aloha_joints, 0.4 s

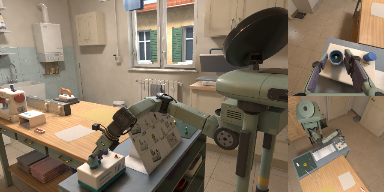R joints -7 105 -82 106 -112 90 83, 579 497 937, 55 32 -77, 50 -87 0, 49. Torso joints 574. Base. Camera -123 807 1382, 73 -64 -24, -66 -75 -3
[-0.129, 1.841, -1.423, 1.843, -1.952, 1.562, 1.456, 0.41, 0.574, 0.000, 0.000, 0.000]

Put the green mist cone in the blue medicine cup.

[-0.127, 1.858, -1.400, 1.828, -1.929, 1.568, 1.430, 0.42, 0.574, 0.000, 0.000, 0.000]
